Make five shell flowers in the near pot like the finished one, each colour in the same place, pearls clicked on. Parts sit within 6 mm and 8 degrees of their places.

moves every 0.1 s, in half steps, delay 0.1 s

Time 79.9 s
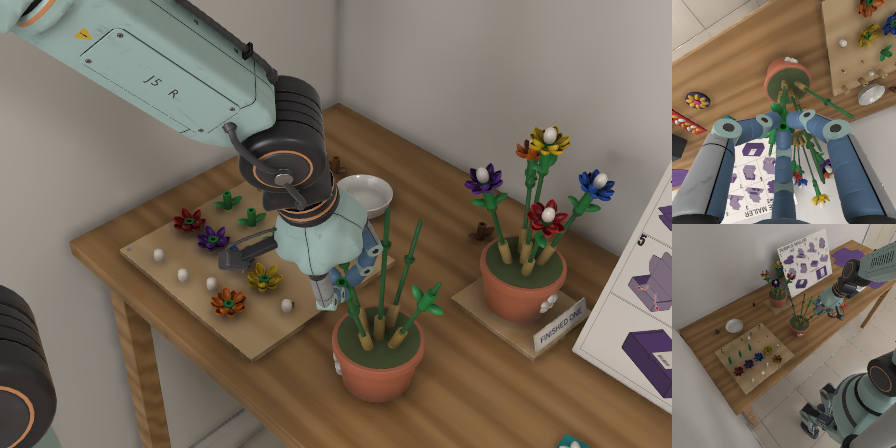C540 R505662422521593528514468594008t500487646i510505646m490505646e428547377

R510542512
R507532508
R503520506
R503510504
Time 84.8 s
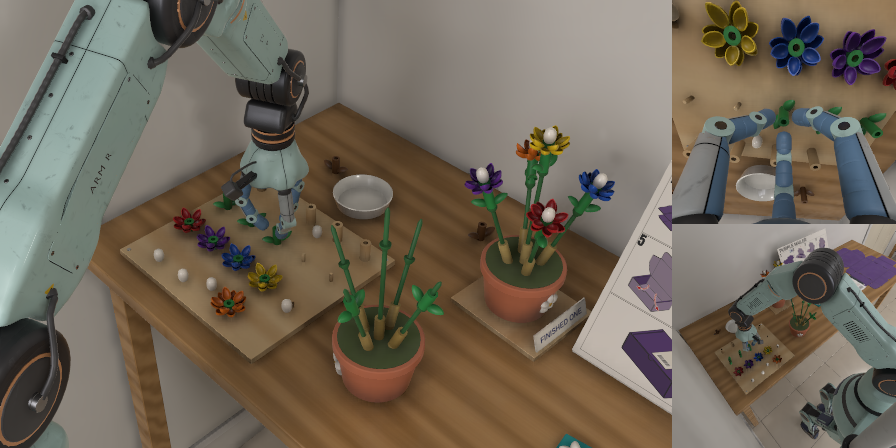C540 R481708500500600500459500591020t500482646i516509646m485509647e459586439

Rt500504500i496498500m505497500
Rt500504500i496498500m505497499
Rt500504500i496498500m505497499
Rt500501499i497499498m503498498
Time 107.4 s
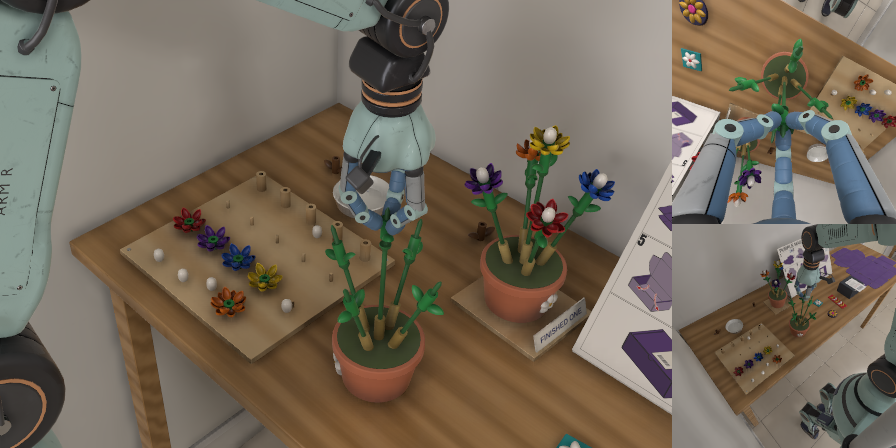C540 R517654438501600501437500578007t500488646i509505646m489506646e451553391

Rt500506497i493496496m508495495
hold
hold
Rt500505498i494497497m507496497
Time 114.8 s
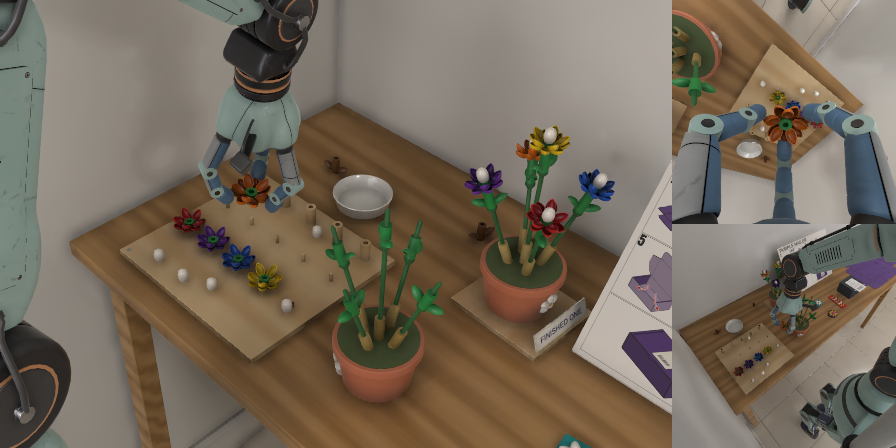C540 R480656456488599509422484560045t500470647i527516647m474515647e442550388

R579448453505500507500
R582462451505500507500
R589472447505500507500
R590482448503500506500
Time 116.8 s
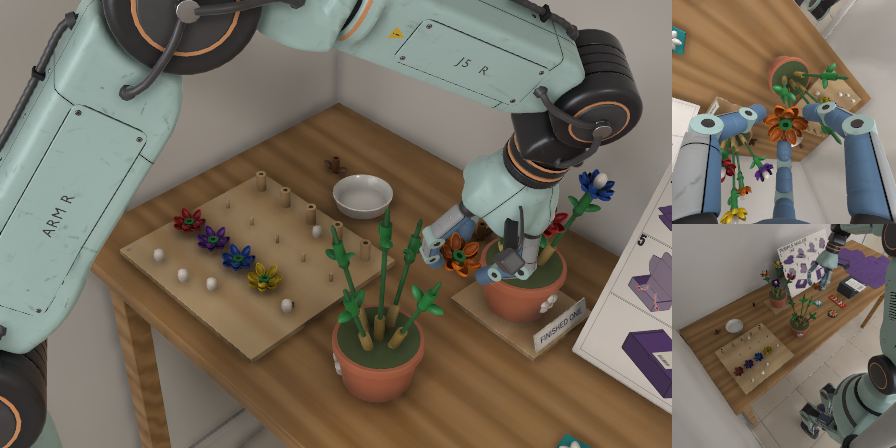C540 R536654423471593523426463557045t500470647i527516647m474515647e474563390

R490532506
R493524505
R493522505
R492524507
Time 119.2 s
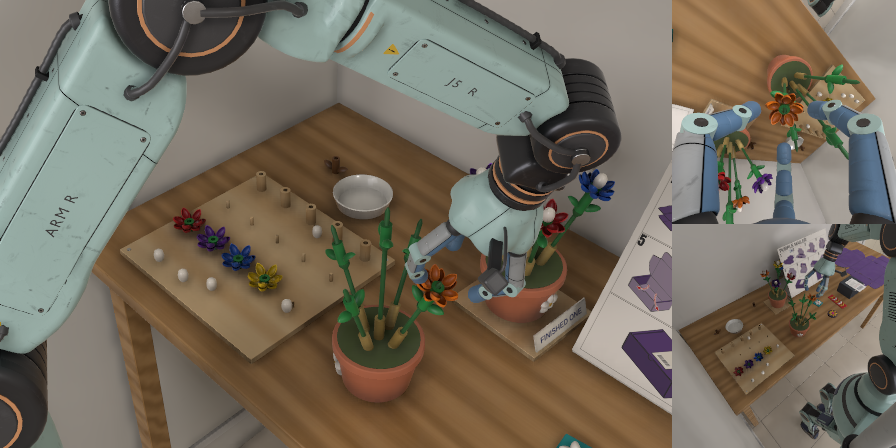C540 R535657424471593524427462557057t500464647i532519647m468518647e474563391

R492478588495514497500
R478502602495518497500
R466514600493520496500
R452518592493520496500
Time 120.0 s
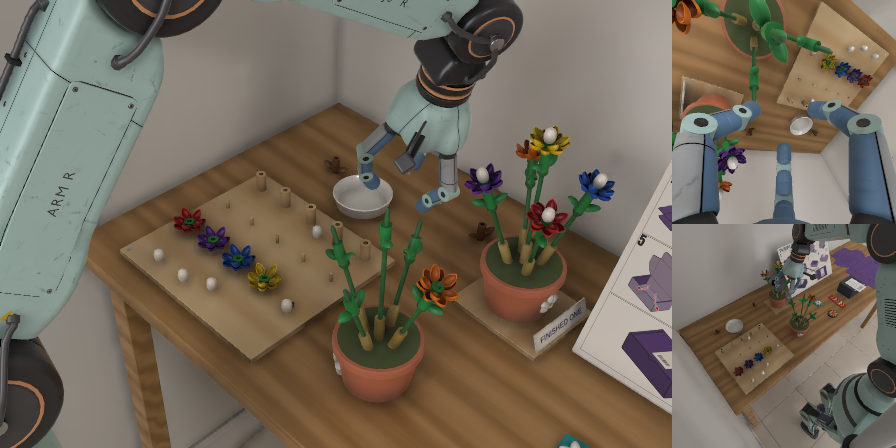C540 R521656460482596520442473577057t500464647i532519647m468518647e465561401

R415520564494520499500
R411522562493520496500
R413522558493520496500
R411520557492520498500
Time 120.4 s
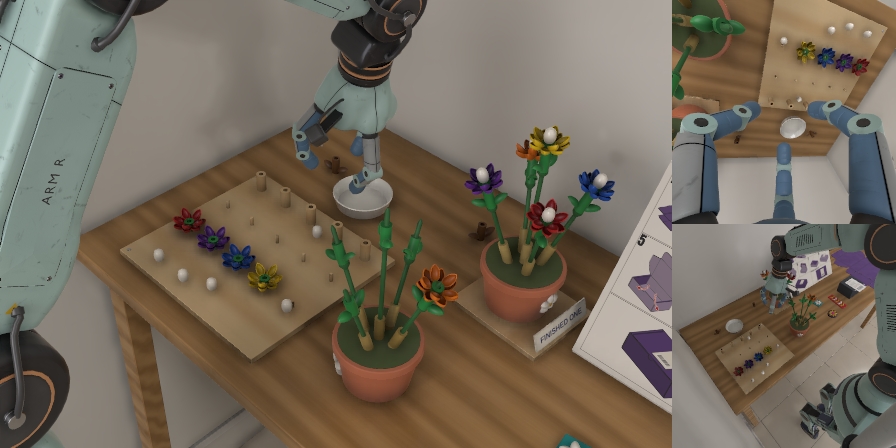C540 R502661474487598516454480587057t500464647i532519647m468518647e458560405

R410522555492520498500
R409524554495520497500
R409528554495520497500
R412534551492520498500
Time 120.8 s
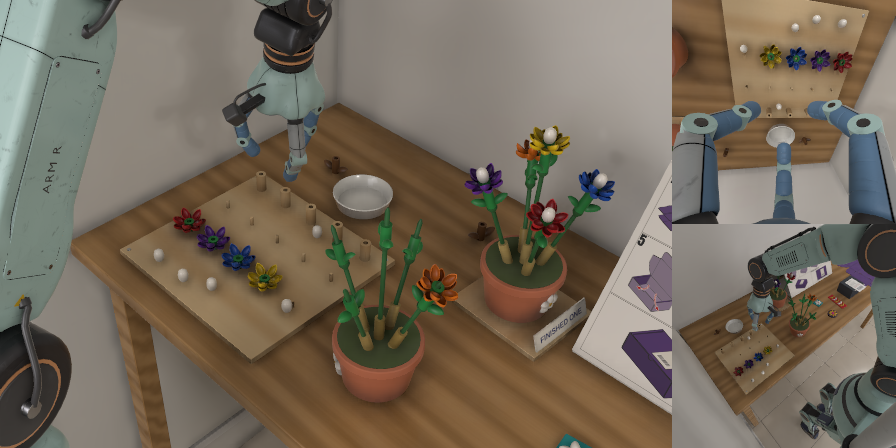C540 R480667488493599512469487594057t500464647i532519647m468518647e451561413

R411542553492522498500
R417548551492522498500
R421556547492520498500
R430568543493520496500
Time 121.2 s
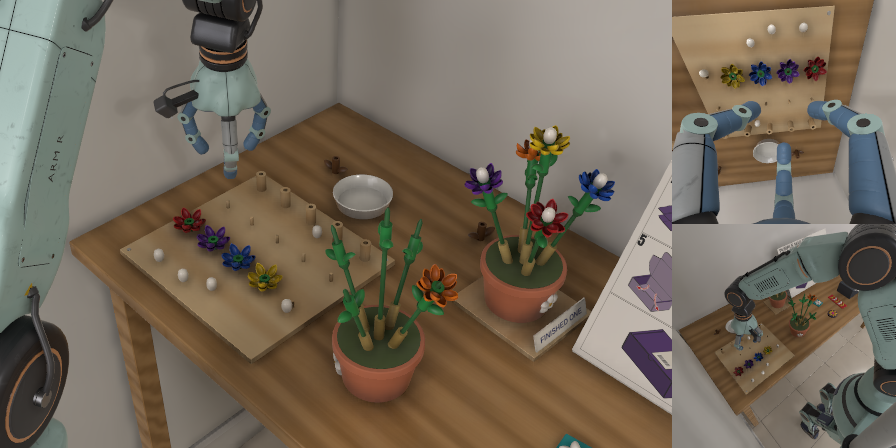C540 R464675498496600506482493598057t500464647i532519647m468518647e448565422

R438580537495520497500
R450590530495518497500
R467592521496512500500
R483578511497508501500
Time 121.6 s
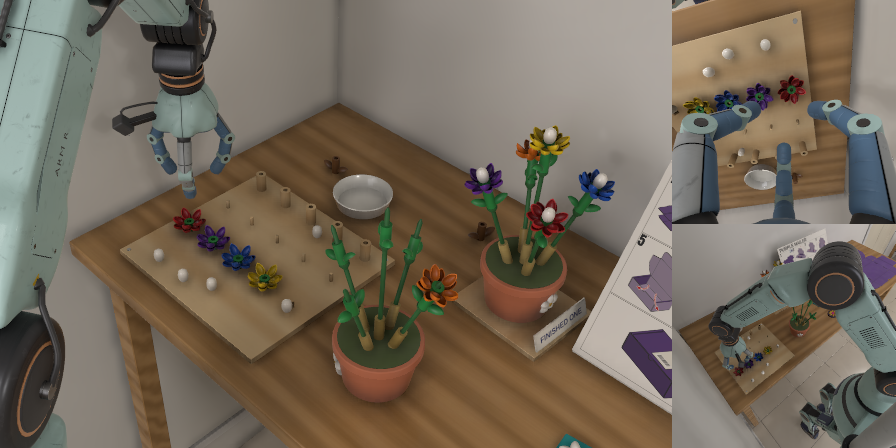C540 R450692506500600501497499600057t500464647i532519647m468518647e443576436

R494558503500504500500
R497530501
hold
hold
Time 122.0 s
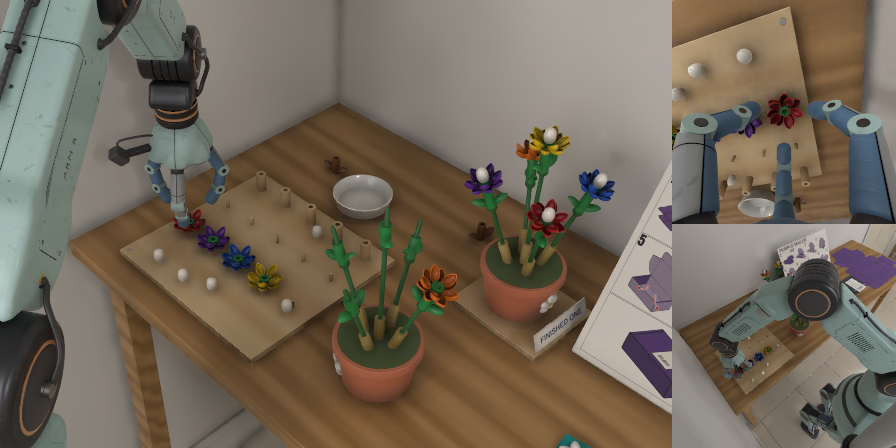C540 R447705507500600500500500600057t500464647i532519647m468518647e443583443

hold
R502516501
R501534503
R499534502
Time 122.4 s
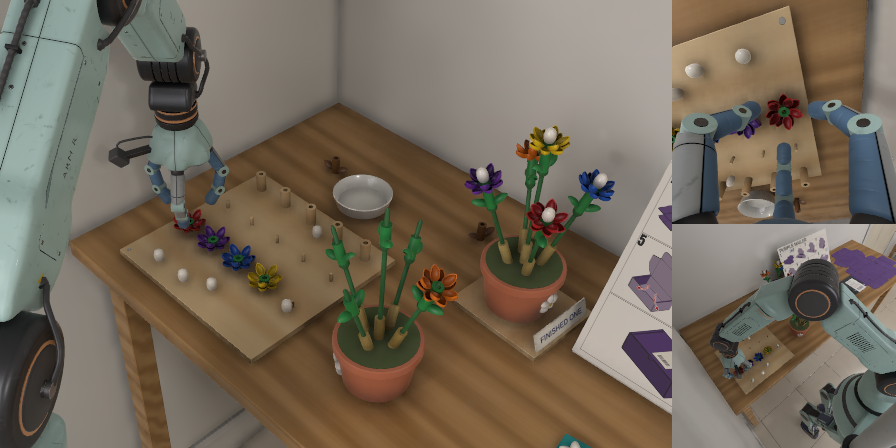C540 R448706507500600500500500600057t500464647i532519647m468518647e443584443

R500524500
R501512498
R500504500
hold
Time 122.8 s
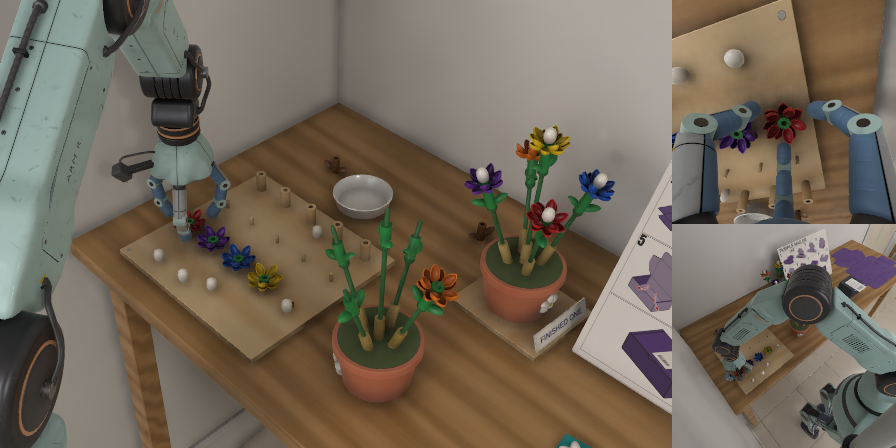C540 R448712508500600500500500600057t500464647i532519647m468518647e443587446

Rt500506500i495497500m509495500
hold
Rt500506500i495497500m505497500
Rt500501500i495497500
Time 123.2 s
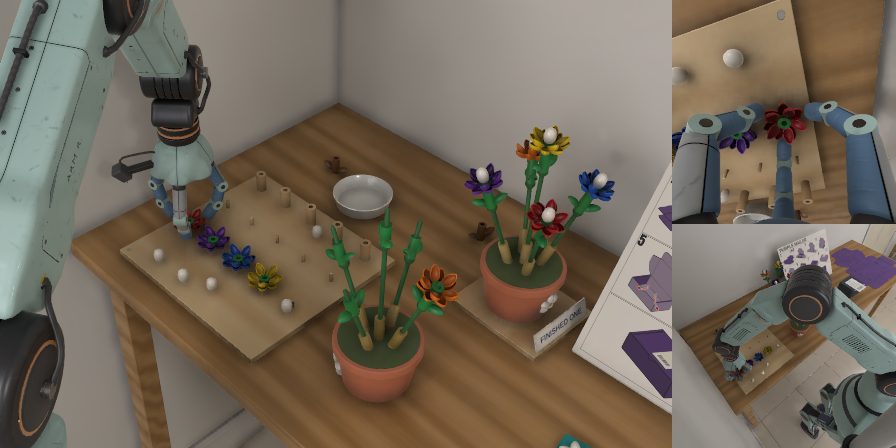C540 R448712508500600500500500600046t500468647i527516647m474515647e443587446

Rt500503499i497498499m504498499
Rm505497498
hold
Rt500504499
R500502500
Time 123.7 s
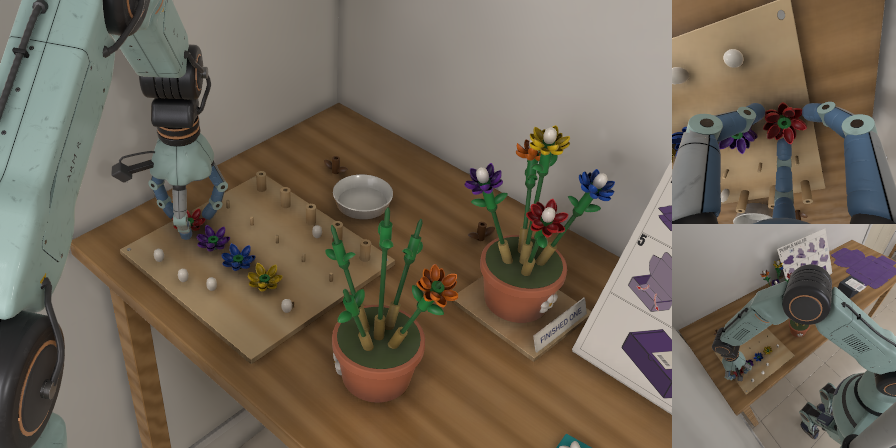C540 R448712508500600500500500600045t500468647i527516647m475515647e443587446

R500504500
hold
hold
R500484500t500505499i495498499m505496499
R502464496t500506498i494497498m506496498
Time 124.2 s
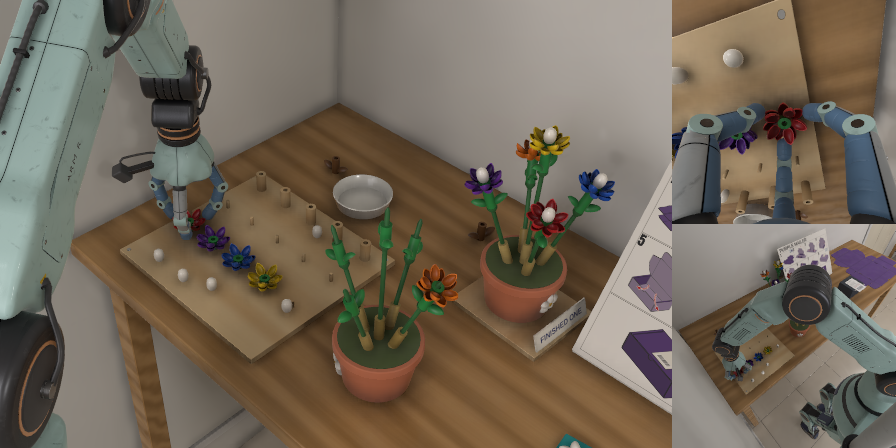C540 R448712508500600500500500600045t500469647i527516647m475515647e443587446

R513440484499500497500i494497498m506495498
R525426470496500495500t500504499i495497498m505497498
R538420457494500495500t500502500i497498499
R545424449491500491500t500498501i501500501m499501501
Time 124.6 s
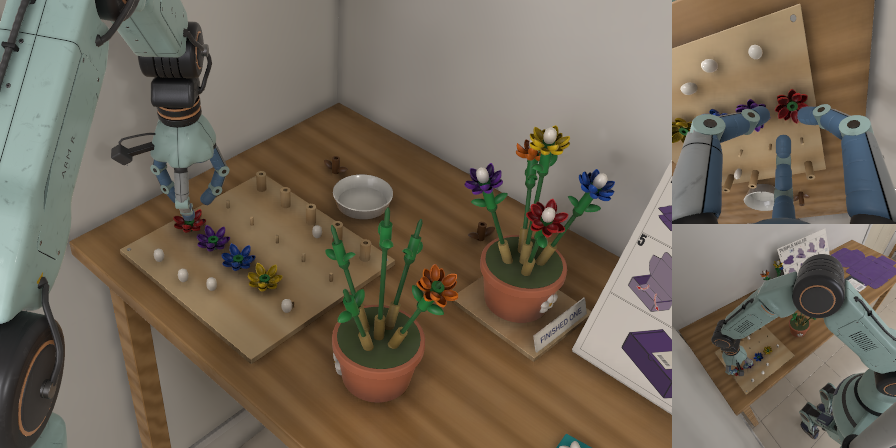C540 R451698503502600498500502600030t500475645i520512645m482510645e444576436

R548428446490500488500t500501500i498499500m501500500
R542442454491500491500t500499501i502501502m496503502
R521472477
hold
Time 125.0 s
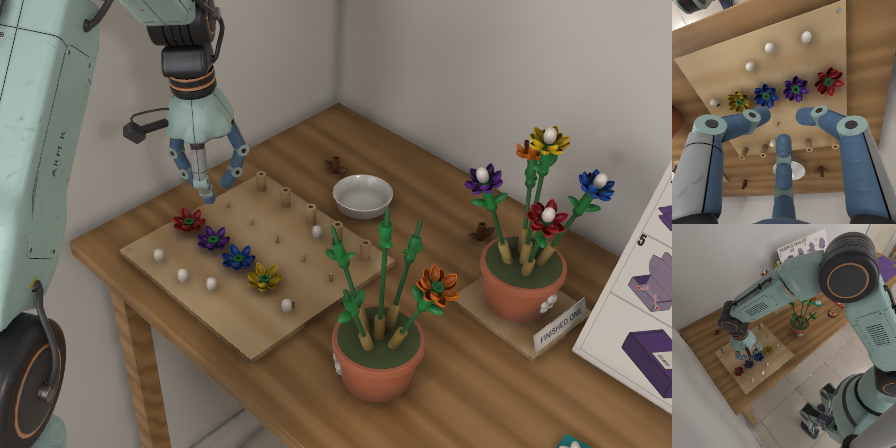C540 R460685494508599494500506600030t500475646i520512645m481511645e445569428

hold
hold
R495488504t500498500i503501500m497501500
R487480511502500501500t500490500i510506500m490506500
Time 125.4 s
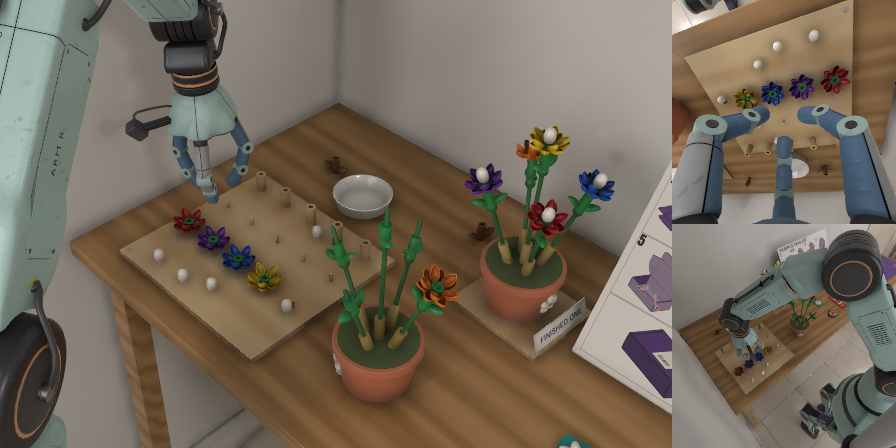C540 R461684493508599493500507600035t500474646i522513647m478513646e445569428

R475498525503500504500t500490500m491505500
R467524537504500505500
R462548543505500507500
R462562543507500508500
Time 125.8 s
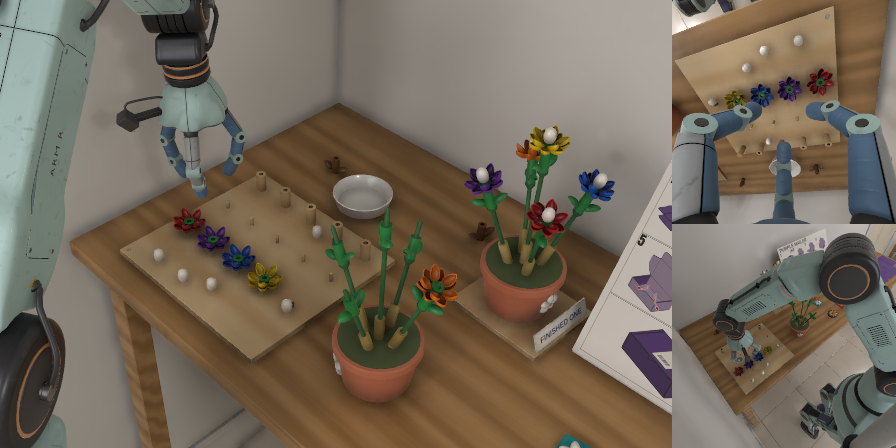C540 R456684498507600494500506600055t500464646i531518647m470518647e444571430

R464572538507500508500
R473572531506500505500
R484560518504500505500
R491544509
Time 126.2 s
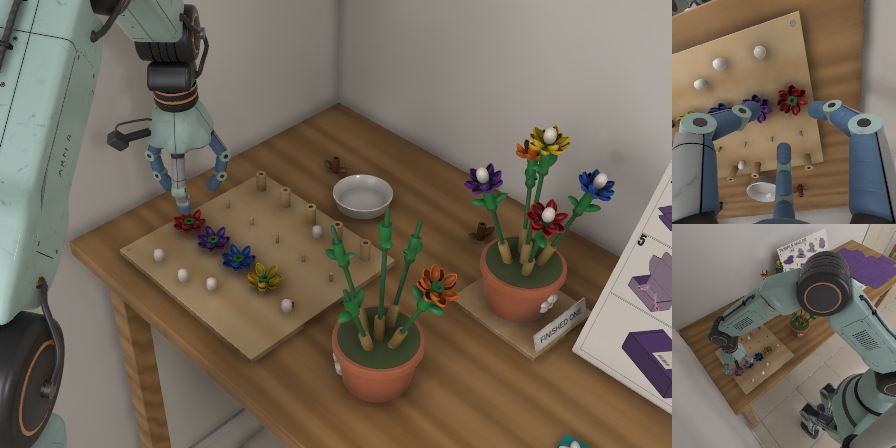C540 R448701507501600498500502600057t500464646i532519647m469518647e443581441

R496524503504500502500
hold
hold
hold
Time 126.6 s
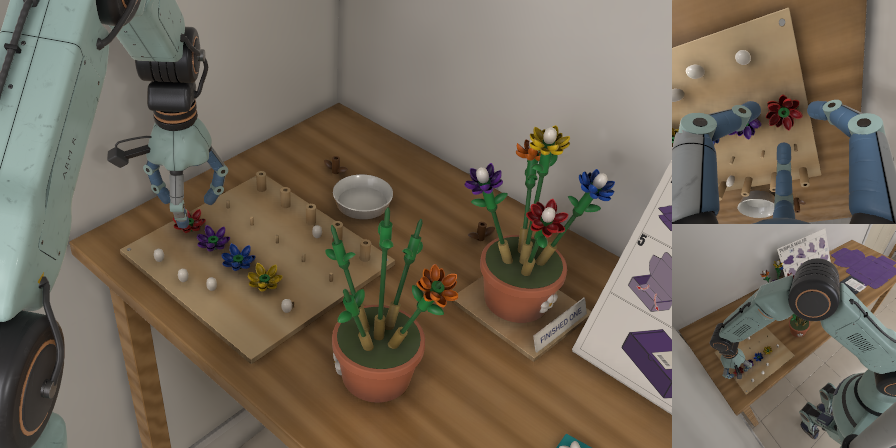C540 R447705507500600500500500600057t500464646i532519647m469518647e443583443

R502518501
R502534501
R502534501
R500524500
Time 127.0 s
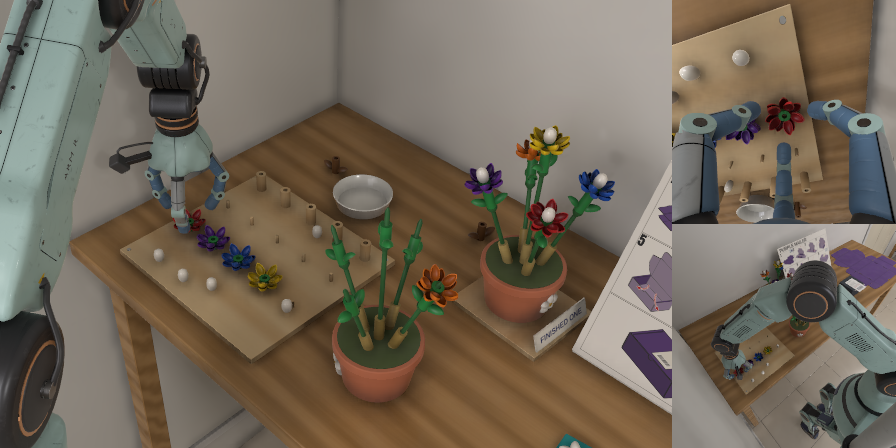C540 R447710507500600500500500600057t500464646i532519647m469518647e443586445

R501514498
R500504500
hold
Rt500506500i495497500m505497500
Rt500502500i498498500m502499500
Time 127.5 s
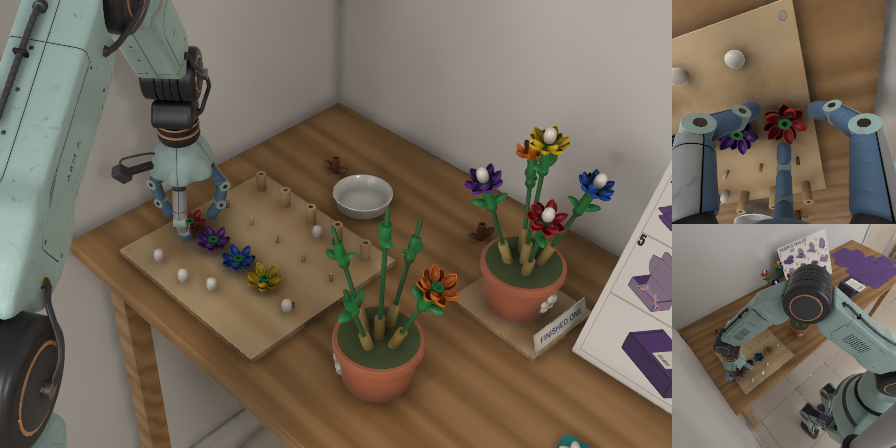C540 R448712507500600500500500600056t500464646i531518647m469518647e443587445

Rt500502499i497498499m503498499
Rt500505500i496497500m504498500
Rt500504500
Rt500504500i496498500
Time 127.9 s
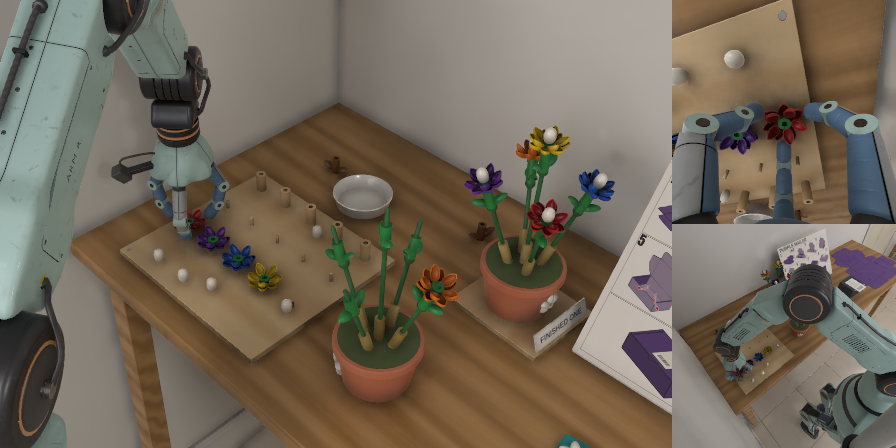C540 R447712507500600500500500600046t500469646i527516646m473516646e443587445

Rt500501499i497499499m502498499
hold
hold
Ri498499499m502499499
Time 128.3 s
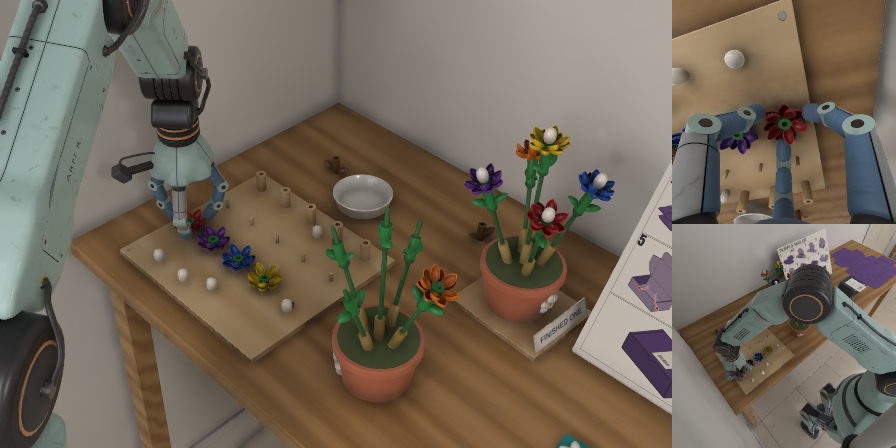C540 R447712507500600500500500600046t500469646i526515646m473515646e443587445

hold
R500502500
R500504500
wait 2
R500484500t500503500i497498499m504499499
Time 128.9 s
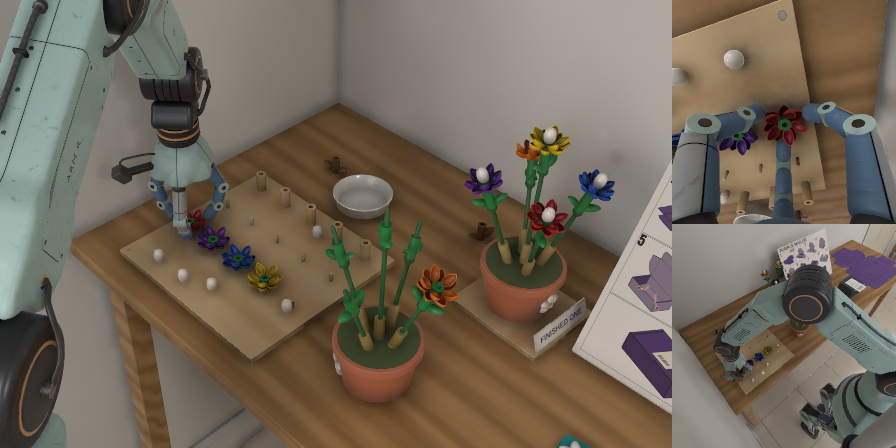C540 R447712507500600500500500600046t500469646i526515646m473515646e443587446

R502462496i496497499m505498499
R513440484499500497500t500504499
R527426469496500495500
R538422457494500495500i495497499
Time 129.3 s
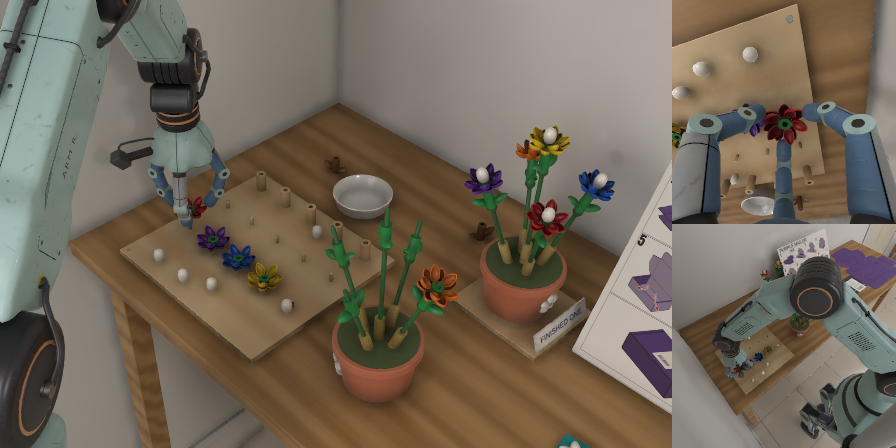C540 R449703505501600500500500600045t500470646i527515646m474515646e443582442

R545420449491500491500
R549426445490500488500
R550430443490500488500
R553428442489500490500i495497498m505497498
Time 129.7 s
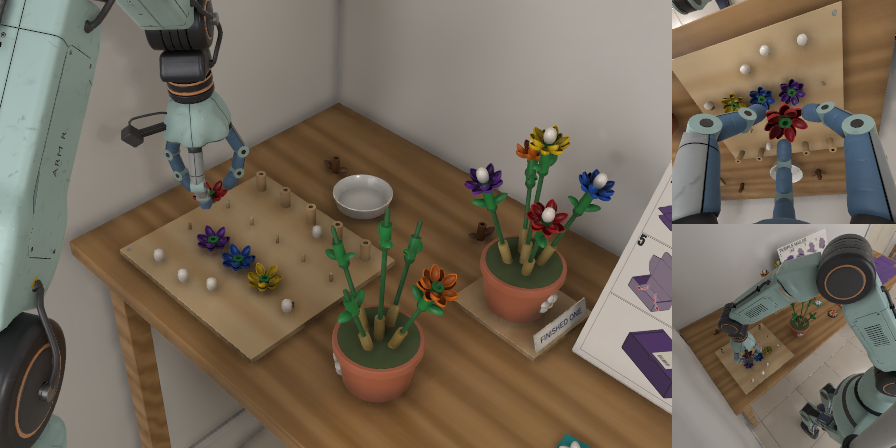C540 R460686494508600494500506600040t500471646i524514646m476514646e445571430

R553430442489500490500t500502500i497499499m503498499
R554432440490500488500t500501501i500501501m500500501
R554434440490500488500t500500501i499500501m500500501
R554434440490500488500t500500501i501501502m499501502
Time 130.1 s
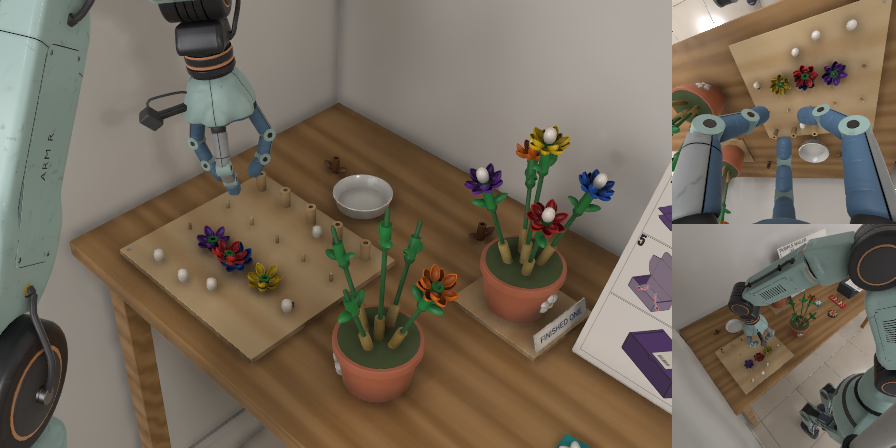C540 R471671481515598488501512599035t500474646i522513646m478513645e445562418

R548442446489500490500t500502500i498498500m502499500
R527468469t500499500i501500500m499500500
Rt500500501m499500500
hold
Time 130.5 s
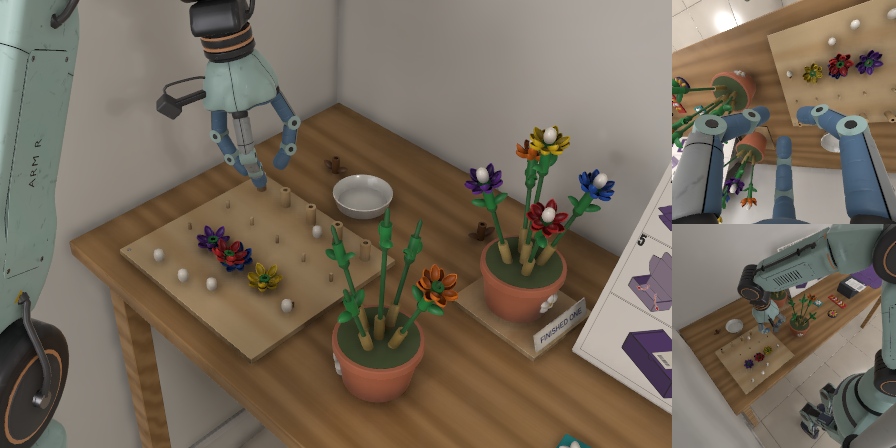C540 R479661472520596483501517599035t500474646i521512646m478513646e445557409

R499500502500500500500t500494500i507504500m494504500
R494496508501506503500t500492500i508505501m493504501
R486498518501512503500i506504500
R484516526499522506500t500497500i503502500
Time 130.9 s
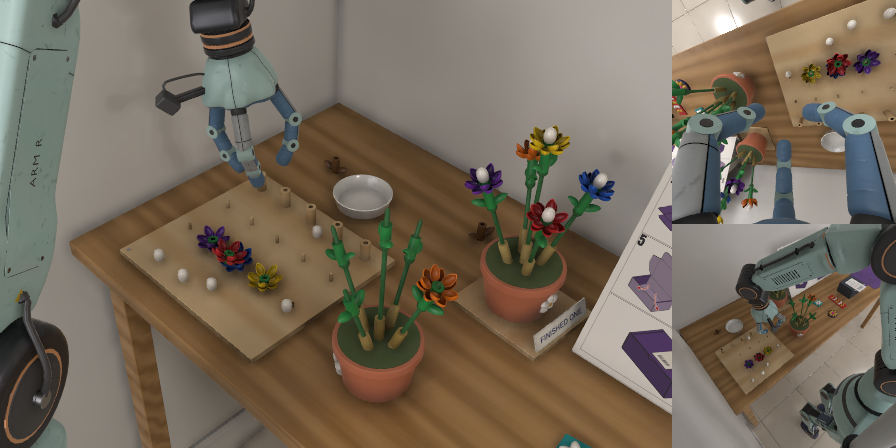C540 R478660474519597483505517598050t500466647i529517647m472516647e445558410

R487534525498532508500
R491544522498538508500
R492546520500538509500
R491546518499538511500
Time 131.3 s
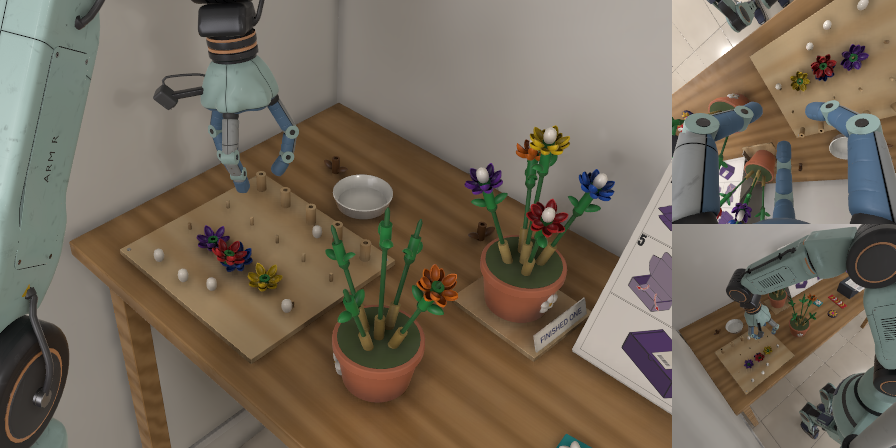C540 R475668478509597478527519595052t500466647i530517646m471517647e448562417

R491546518499538511500
R492548519500538509500
R493548517500538509500
R493548514499536511500
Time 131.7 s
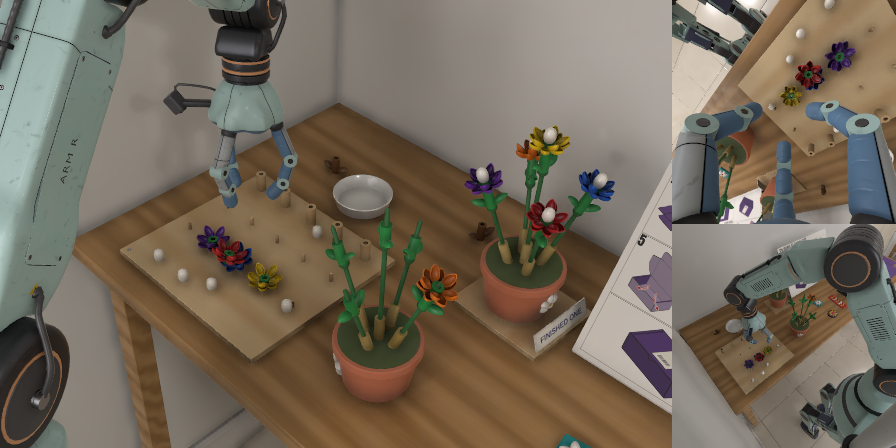C540 R473678482496597477551522583052t500466647i530517646m471517647e452569425

R493550514499538511500
R493548514500538509500
R491548513500538509500
R491548509500536509500
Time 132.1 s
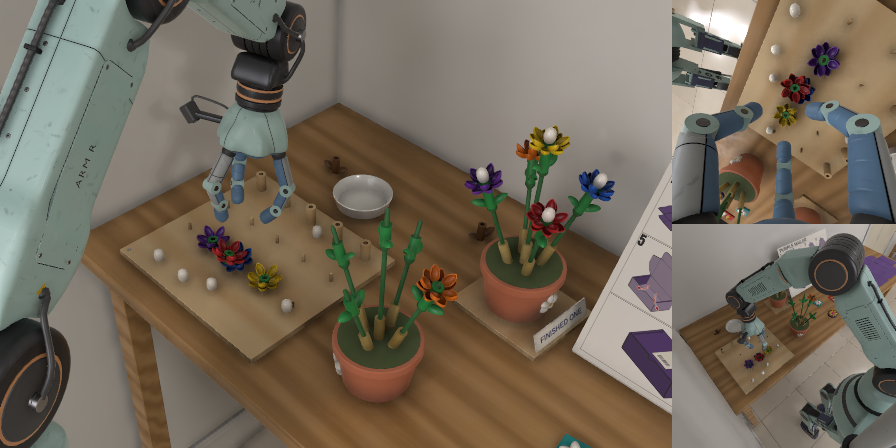C540 R471689485482596479570527566052t500466647i530517646m471517647e456576431

R492550507500536509500
R491548504501528507500
R490544502500520504500
R493526501
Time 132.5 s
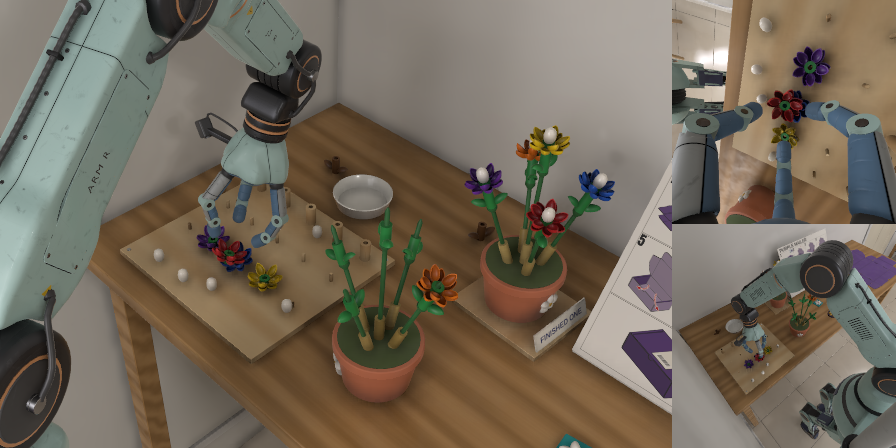C540 R469699486472595483582532547052t500466647i530517646m471517647e460581435

R496510500501504503500
hold
R501498498500500500500
hold
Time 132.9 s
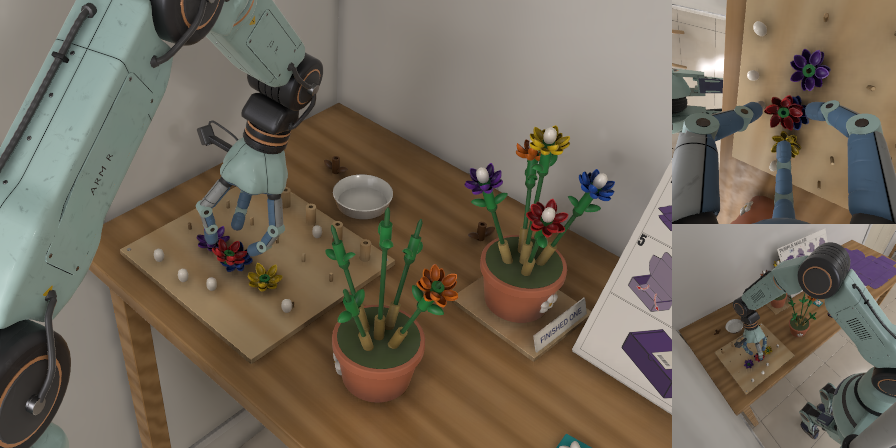C540 R468702486470594485583533544052t500466647i530517646m471517647e461583436

R500502500
R496514498
R491524495
R491526495
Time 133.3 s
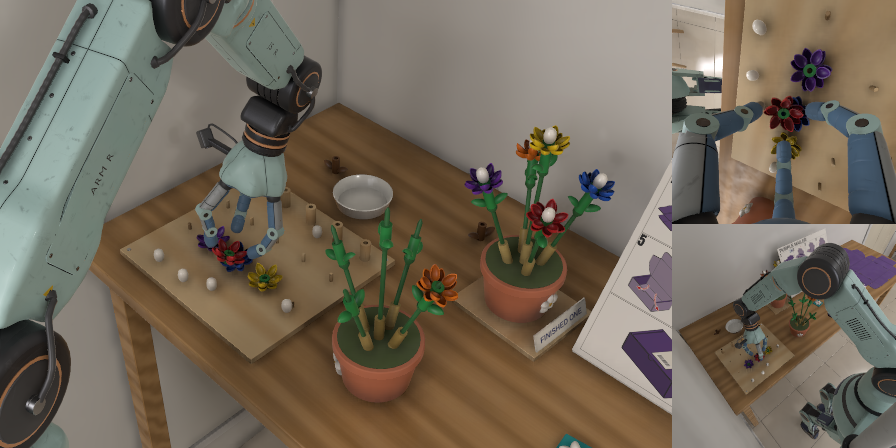C540 R467704486471594484583533545052t500466647i530517646m471517647e461584437

R493522496
R495516497
R496512498
hold
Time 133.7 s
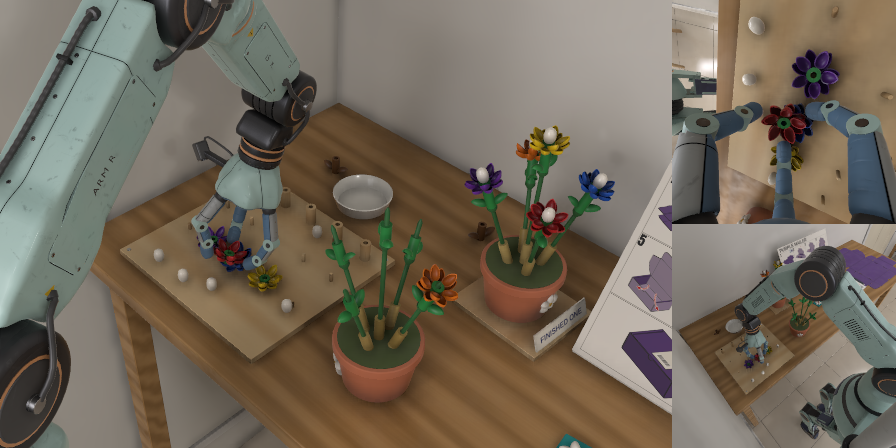C540 R466708485471594484583533545052t500466647i530517646m471517647e461585438

Rm498501500
Rt500506500i496498500m504498500
hold
Rt500506500i500500501m504498500
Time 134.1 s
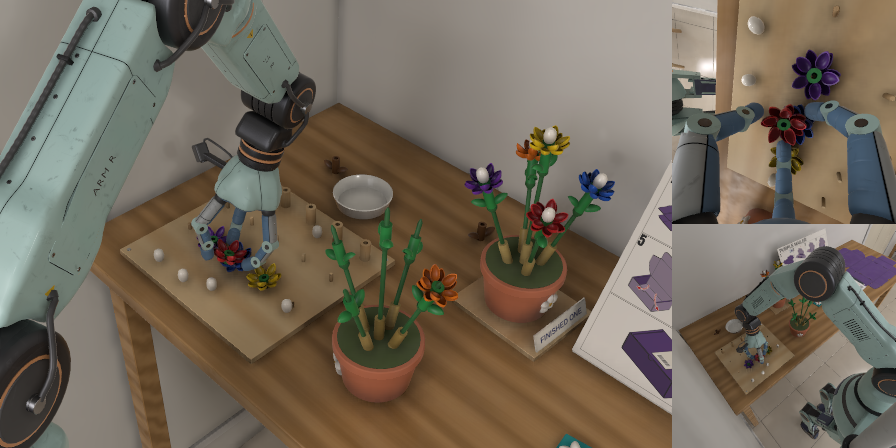C540 R466708485471594484583533545046t500470647i529516647m473515647e461586438

Rt500501499i498499499m502499499
Rt500502498i495497498m504498498
Rt500501499
hold
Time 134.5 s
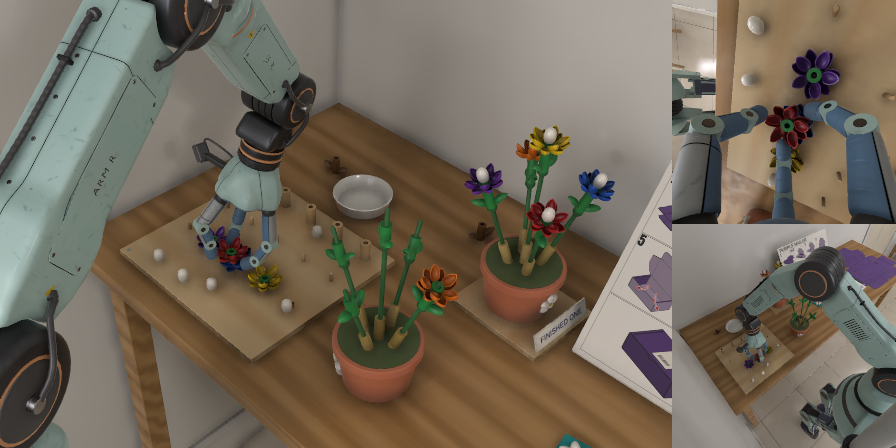C540 R466708485471594484583533545043t500472646i528515646m475514646e461586438

hold
hold
hold
R504500502
R506500505
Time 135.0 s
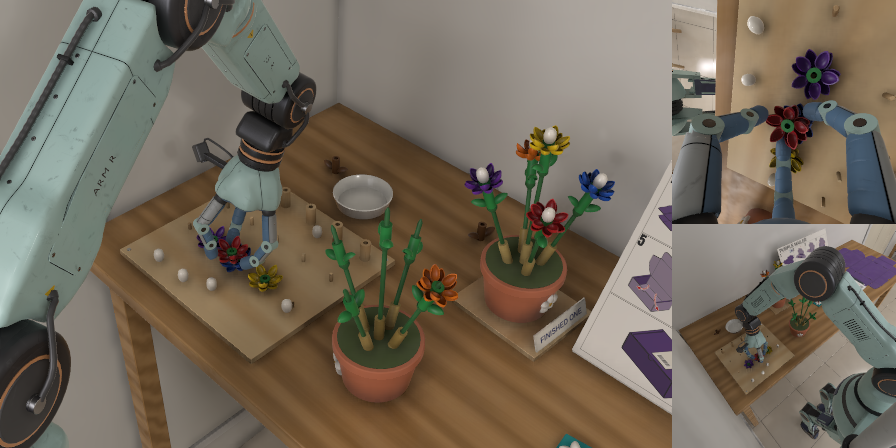C540 R466708485471594484583533545043t500473646i528515646m475514646e461586438

R506502505t500501500
R504502505
hold
R500502500i498500500m502500500
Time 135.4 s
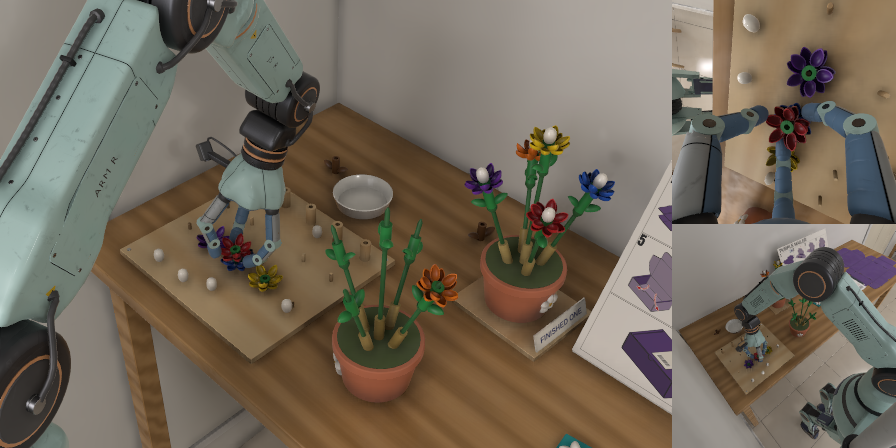C540 R467708486471594484583533545041t500473646i527514646m475513645e462587439

R500502500i499500500m501500500
R500502500t500499500i501500500m499501500
Rt500496500i503501500m497502500
Rt500495500i504502500m496502500
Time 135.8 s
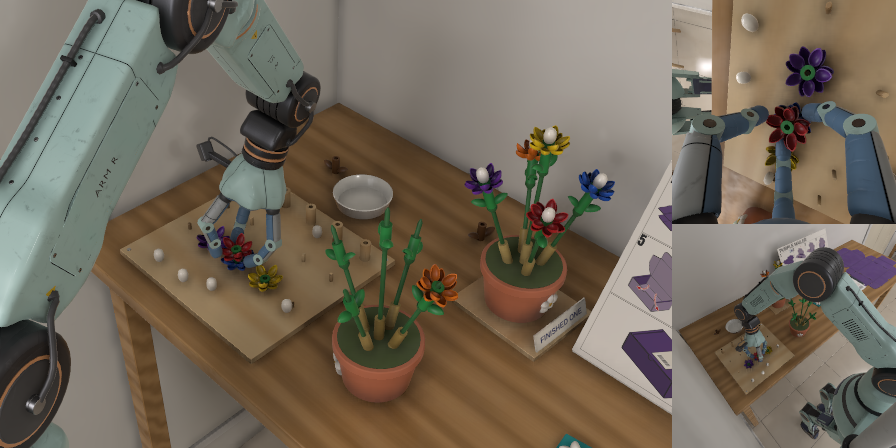C540 R467708486471594484583533545042t500473646i527515646m475513646e462587439

hold
Ri500500499
Ri499499500m496502501
hold
